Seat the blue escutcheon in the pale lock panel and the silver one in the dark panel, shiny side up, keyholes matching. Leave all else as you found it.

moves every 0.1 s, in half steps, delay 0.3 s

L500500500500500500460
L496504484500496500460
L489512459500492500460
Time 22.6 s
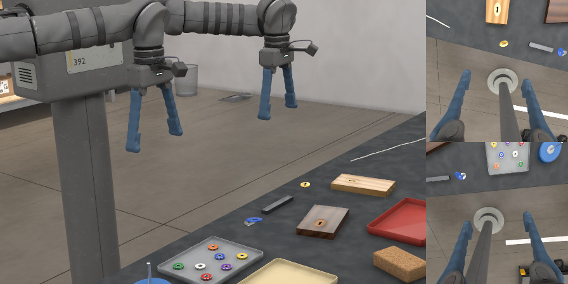C517 R466601582500600500441500419124e386542559 L539607659500600500442500419124e543557741

L481522424500484500500
L473532394500476500460
L469542377500470500460
L466548367500466500460e481528371
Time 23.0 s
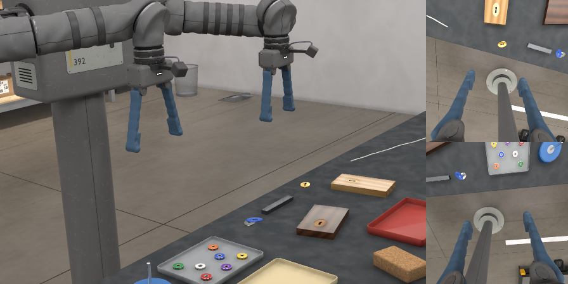C517 R466601582500600500441500419124e386542559 L538608655500600500444500417092e543558738

L466552365498466498460
L464556367498464498460
L464560367498462498460
L466564369498462498463
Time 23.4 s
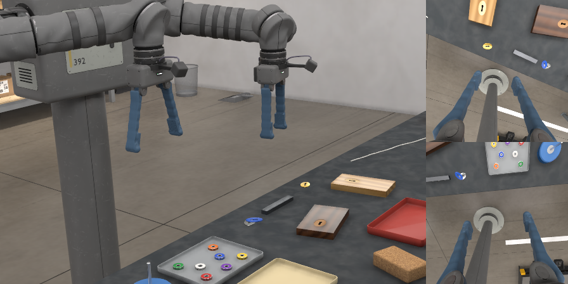C517 R466601582500600500441500419124e386542559 L533615636499600501458501409063e542560720

L467568371498460498500
L467570373498460498500
L470572383498462498500
L471572395498466498500
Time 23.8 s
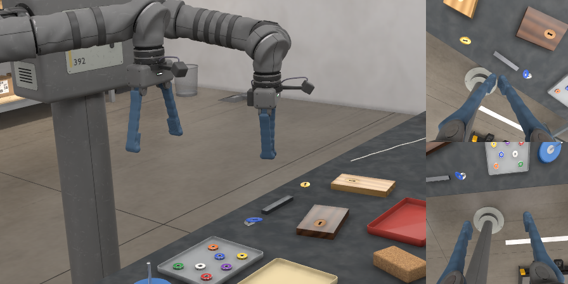C517 R466601582500600500441500419124e386542559 L528624615499600501477501403004e536564700

L478568416498472498500
L485560437496482498500
L491548459496488498500
L495536476
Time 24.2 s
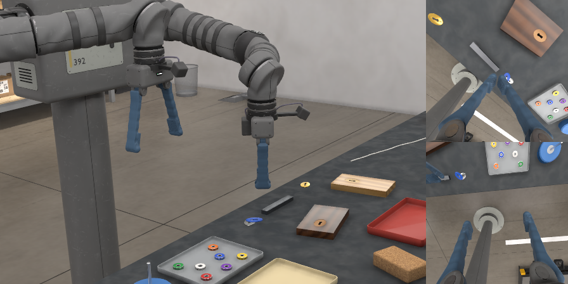C517 R466601582500600500441500419124e386542559 L523636596499600502498502400004e525569681

L499522488498498498500
L500510496
hold
hold
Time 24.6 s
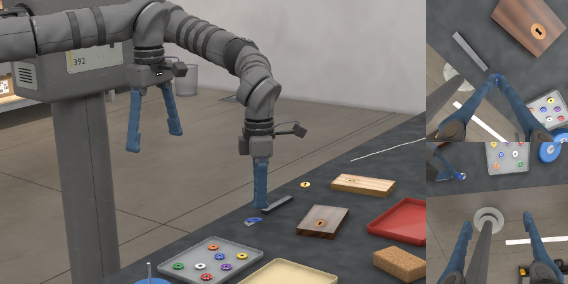C517 R466601582500600500441500419124e386542559 L521643590499600501505501400004e517572673

L500502500
L500514500
L498528500500498500500
L498534502
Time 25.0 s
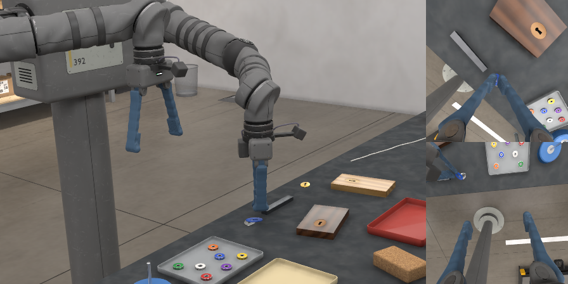C517 R466601582500600500441500419124e386542559 L521644589500600500504500400004e516573672

L498534502
L498524500
L500518500500502500500
L502510500500510500500
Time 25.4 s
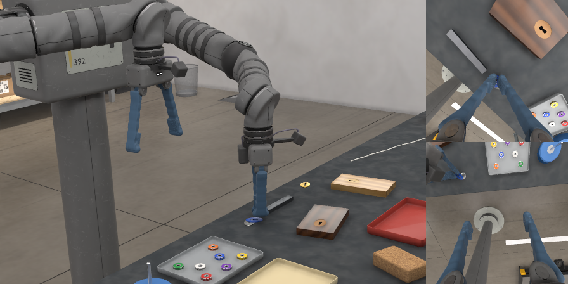C517 R466601582500600500441500419124e386542559 L521648590500600500505500400004e516574672

L504506500500520500500
L508504501500536500500
L512504501500552500497
L514504500500562500500
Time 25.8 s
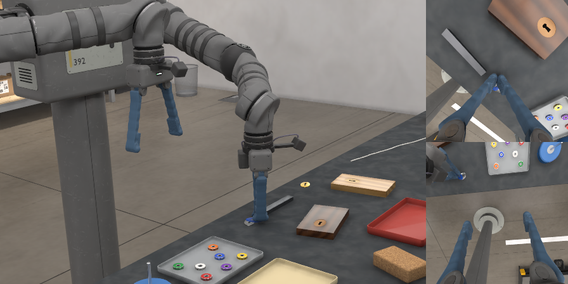C517 R466601582500600500441500419124e386542559 L521650590500600500503500400001e515576672

L514504500500566500500
L514504500500568500500
L514504500500566498500
L514504500500562500500
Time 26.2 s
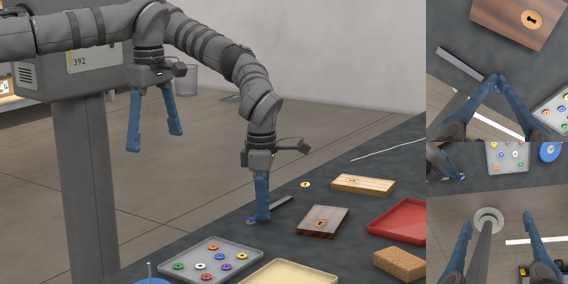C517 R466601582500600500441500419124e386542559 L523650589500600500475500403000e514576672

L512504501500554498500
L510504501500542500500
L508504501500530500500
L506504501500518500500
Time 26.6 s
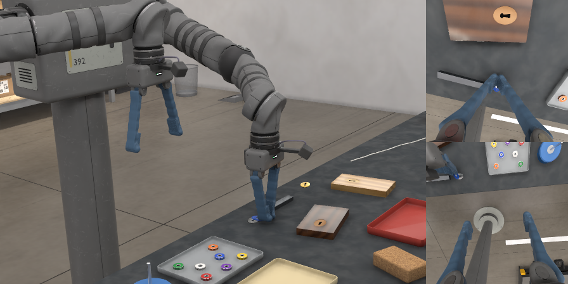C517 R466601582500600500441500419124e386542559 L525651589500600500443500418000e514577672

hold
hold
hold
hold
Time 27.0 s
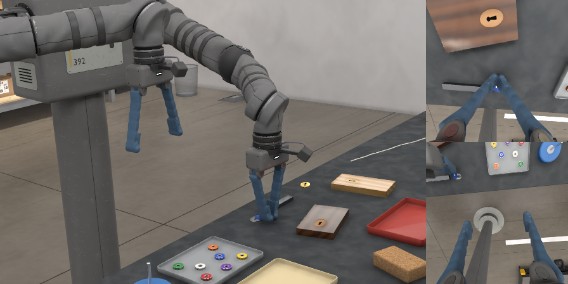C517 R466601582500600500441500419124e386542559 L526651589500600500430500429000e513577671

hold
L500502500500500500510
L500500500
L500496500
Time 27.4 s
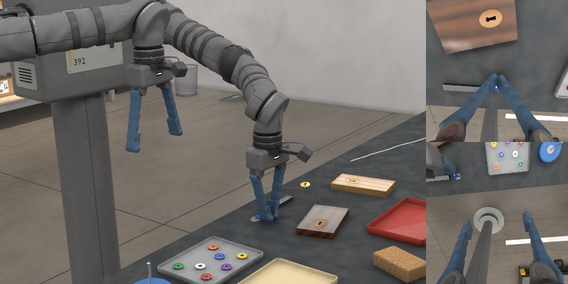C517 R466601582500600500441500419124e386542559 L526651589500600500429500429000e514577671

L500492500
L500490498500504498500
L496494496496526496500
L489494493491552493500
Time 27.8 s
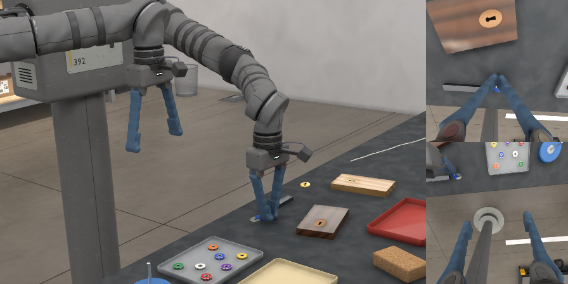C517 R466601582500600500441500419124e386542559 L526650589500600500429500430007e513577671

L485496494487572491500
L483496492485582492500
L483498492487586491500
L483498492487582491500
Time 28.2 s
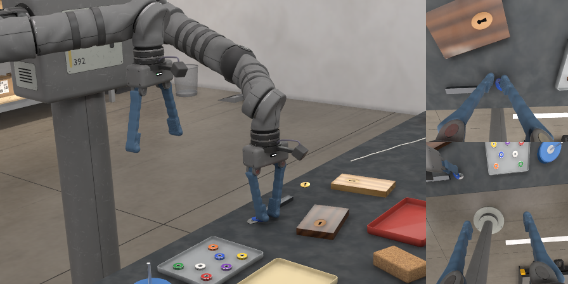C517 R466601582500600500441500419124e386542559 L525649589502600497418500442016e515577673

L487500493491560493500
L491502495494534497500
L498504498
L500506500
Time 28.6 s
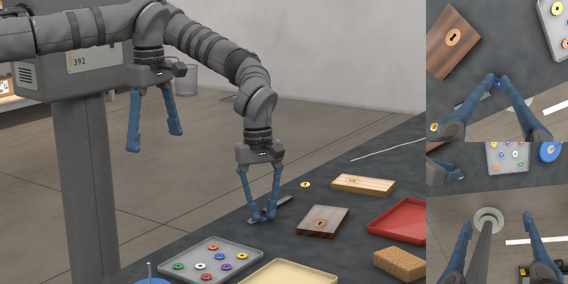C517 R466601582500600500441500419124e386542559 L522649588503599488401502485016e518580678

L500508500
L500510500
L500510500
L500512500
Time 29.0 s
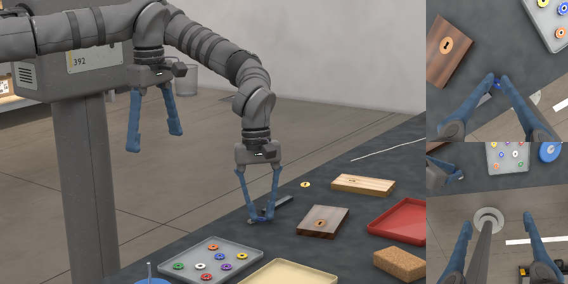C517 R466601582500600500441500419124e386542559 L522649587503599486400502494016e519581679

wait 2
L500506500
L500500500
L500496500
L500492500
L498490498500496498500
L498490496500490500500
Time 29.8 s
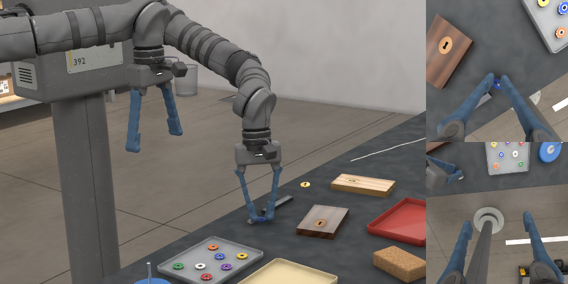C517 R466601582500600500441500419124e386542559 L522650587503599486400502494016e518581679

L493494491500484500500
L491498489500480500500
L493504491500484500500
L495508495500490500500
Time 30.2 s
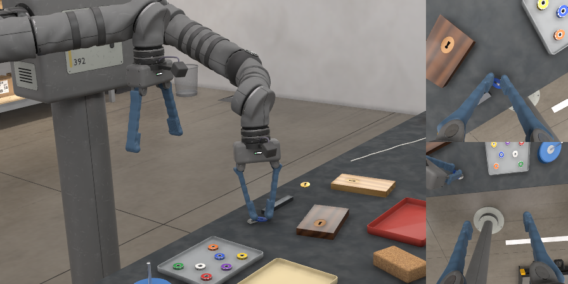C517 R466601582500600500441500419124e386542559 L522648587504599486400502491016e519581679

L498510498
L500512500
L500512500
L500512500
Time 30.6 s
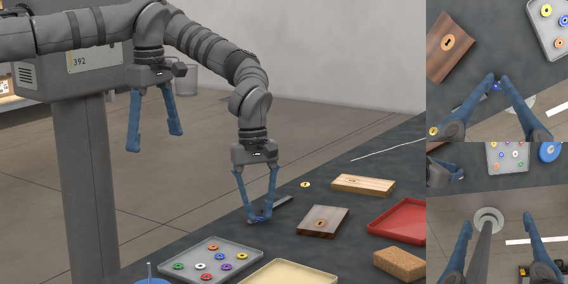C517 R466601582500600500441500419124e386542559 L521649586505599487401502483016e517581678

L500510500
hold
hold
hold
L500510500500500500505
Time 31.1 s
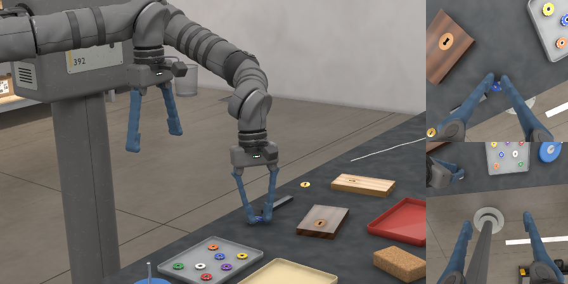C517 R466601582500600500441500419124e386542559 L521650586505599487401502483016e517581678

L498510500500500502500
L496508500500500502509
L494508499
L492510499500500502506
L490510499
L492510501500500500505
L490510499
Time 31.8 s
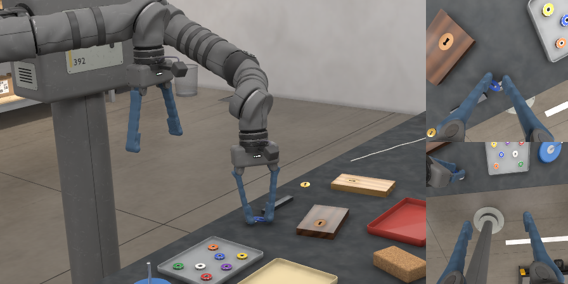C517 R466601582500600500441500419124e386542559 L521650585504599487401502483024e517581677

L490510501500500500507
L490510499
L490510499500500500509
L488508499
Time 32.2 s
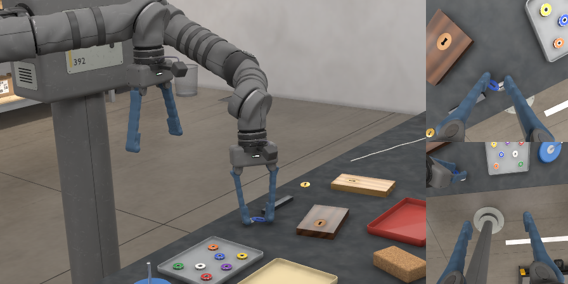C517 R466601582500600500441500419124e386542559 L520650585503599487401501483034e517581677

L488508499500500500507
L488506499
L488506499
L490504499500500500500
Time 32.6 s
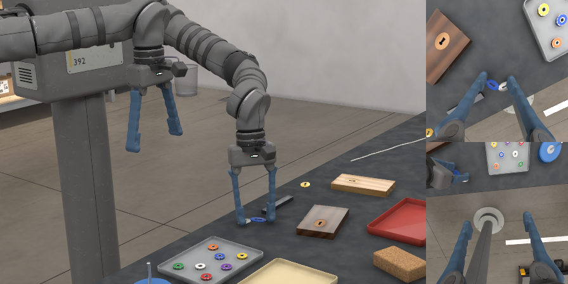C517 R466601582500600500441500419124e386542559 L518649585503599487401501483049e517581677

hold
hold
hold
L500502500
